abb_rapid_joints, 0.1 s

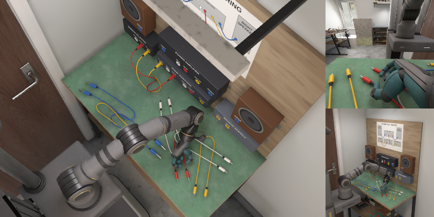R joints 10 59 1 67 152 -99 32, 428 -186 22, -17 -66 -73, -95 31 -6, 9, tips 14 24 90, 15 55 91, 6 36 63. Torso joints 538. Base. Camera 91 -425 1593, 26 28 -92, 74 -68 0
MoveAbsJ [10.4,59.4,1.0,66.9,151.8,-98.9,32.3], vmax, fine, tool0;
g_MoveTo 9.1;
Set_thumb [14.5,24.0,90.1];
Set_index [14.6,55.0,91.4];
Set_middle [5.6,36.5,62.7];
Set_torso [538.2];
Set_base [0.0,0.0,0.0];

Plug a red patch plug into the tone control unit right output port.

MoveAbsJ [11.2,60.0,0.8,67.4,151.4,-97.5,32.0], vmax, fine, tool0;
g_MoveTo 9.2;
Set_thumb [14.5,24.1,90.1];
Set_index [14.6,54.8,91.4];
Set_middle [5.6,36.5,62.8];
Set_base [0.1,-0.3,0.0];
